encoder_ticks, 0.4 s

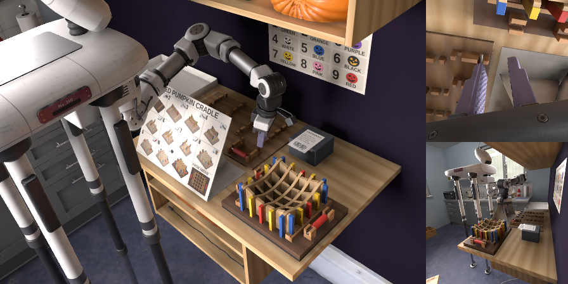R joints -3 108 90 110 69 94 -36, 511 -329 168, -2 19 -98, -94 -33 -4, 26. Torso joints 677. Base. Camera -325 -1027 1034, 52 59 -62, 68 -72 -11
2013,3276,3076,3304,2834,3112,1642,26,677,0,0,2048

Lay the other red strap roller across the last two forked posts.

1887,3254,3048,3398,2866,3152,1862,26,676,0,0,2048
